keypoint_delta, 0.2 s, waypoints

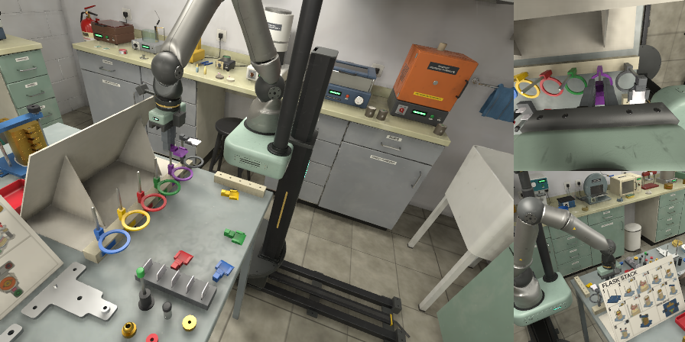R -203 441 695, -4 100 1, 32 1 95, 13. Base. Camera 591, 8 58 81, 99 -14 0

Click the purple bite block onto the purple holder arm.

R500499499497501490504500515 B499500500
